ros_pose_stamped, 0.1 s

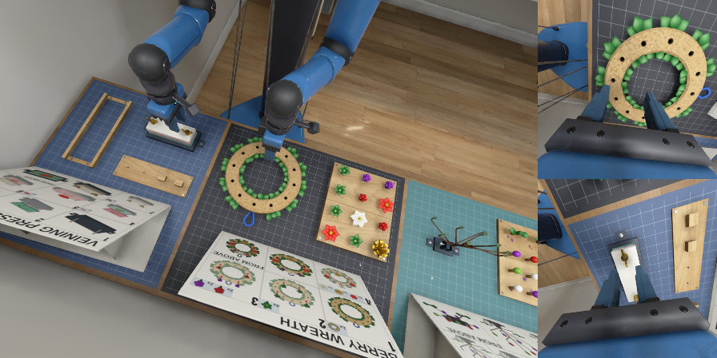R 450 -80 102, 0 0 -100, 99 15 0, 30. L 368 194 98, 0 0 -100, 98 22 0, 60. Base. Camera 693 300 758, -33 -9 -94, -50 86 9
right_pose: {position: {x: 0.4503, y: -0.0798, z: 0.1018}, orientation: {x: -0.652, y: -0.758, z: -0.002, w: 0.001}}
right_gripper: {position: 0.0297}
left_pose: {position: {x: 0.3675, y: 0.1936, z: 0.0981}, orientation: {x: 0.625, y: 0.781, z: -0.001, w: 0.002}}
left_gripper: {position: 0.0597}
base: {forward: 0.0000, left: 0.0000, turn_left: 0.000}

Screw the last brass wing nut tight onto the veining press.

right_pose: {position: {x: 0.4615, y: -0.1297, z: 0.1052}, orientation: {x: -0.653, y: -0.757, z: -0.001, w: 0.002}}
left_pose: {position: {x: 0.3677, y: 0.1931, z: 0.0981}, orientation: {x: 0.625, y: 0.781, z: -0.001, w: 0.002}}
base: {forward: 0.0001, left: -0.0001, turn_left: 0.000}
